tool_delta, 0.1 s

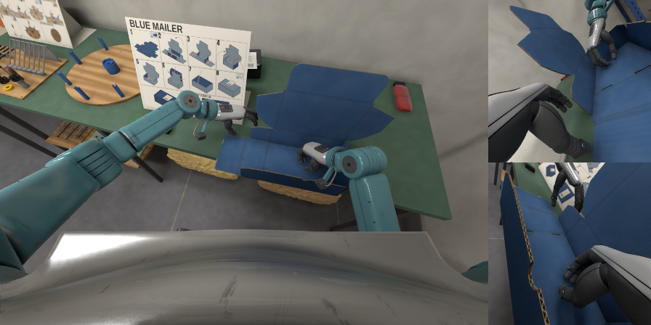R 211 553 271, 0 100 -1, -38 1 92, 14, tips 16 35 121, 21 63 123, 4 65 123. L 0 531 415, 36 93 10, -89 38 -25, 71, tips 15 -4 124, 21 -90 125, 4 -90 126. Base. Head 0 63. Camera 1368, 0 89 45, 100 0 0

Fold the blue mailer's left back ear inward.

R500494510503500500516t499489503i500507503m500505502 L523503496500498502500t500501500i500500500m500500500 B500500500 E500500
